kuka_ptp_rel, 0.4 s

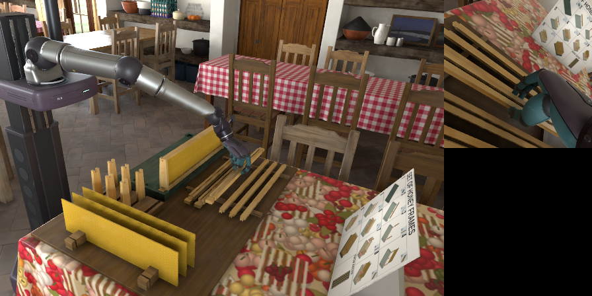R joints -13 94 42 35 92 -37 -115, 755 285 837, 0 0 -100, 100 0 0, 20, tips 15 30 124, 24 65 125, 6 65 125, -10 41 57, -21 40 52. Torso joints 823. Base. Camera 1234 -802 1526, -41 79 -45, 88 48 5

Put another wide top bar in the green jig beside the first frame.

PTP_REL {A1 0.17, A2 -0.31, A3 0.00, A4 0.42, A5 -0.06, A6 -0.07, A7 0.14}
GRIP(5.1)
SET_ring({ring_x -0.1, ring_y 1.0, ring_z -0.9})
SET_little({little_x -0.4, little_y 1.1, little_z -1.2})
